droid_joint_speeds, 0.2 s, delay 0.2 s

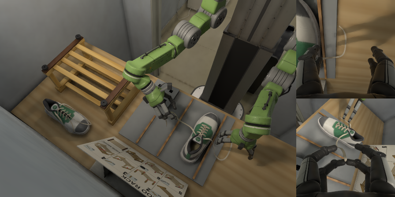R joints 12 -11 86 25 96 -135 13, 517 -113 184, -1 71 -71, 81 42 40, 42, tips 18 -27 140, 18 31 147, -18 7 132, -18 -7 132. L joints -2 -19 58 74 61 -150 -20, 456 185 87, 0 1 -100, -11 99 1, 126, tips 18 72 147, 18 -73 147, -18 -72 147, -18 72 147. Torso joints 750. Base. Camera 878 60 1024, -38 -31 -87, -57 82 -4

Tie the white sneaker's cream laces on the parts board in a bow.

[0.00, 0.00, 0.00, 0.00, 0.00, 0.00, 0.00, 0.67, 0.000, 0.000, 0.000, 0.000, 0.000, 0.000, 0.000, 0.000, 0.000, 0.000, 0.000, 0.000, 0.00, 0.00, 0.00, 0.00, 0.00, 0.00, 0.00, 0.06, 0.000, -0.047, 0.000, 0.000, 0.038, -0.001, 0.000, 0.042, 0.000, 0.000, -0.039, 0.000, 0.000, 0.000, 0.000, 0.00]
